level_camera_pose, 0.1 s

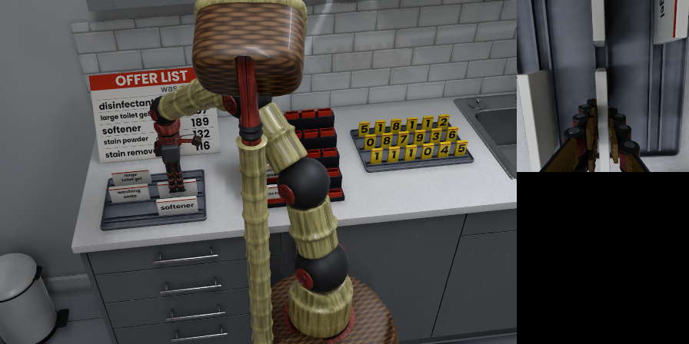R -293 1087 1283, -1 100 0, -11 0 99, 11. Base. Camera 1142, -2 63 78, 100 3 0
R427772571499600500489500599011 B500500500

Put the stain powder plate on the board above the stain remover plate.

R427771571499600500488500599000
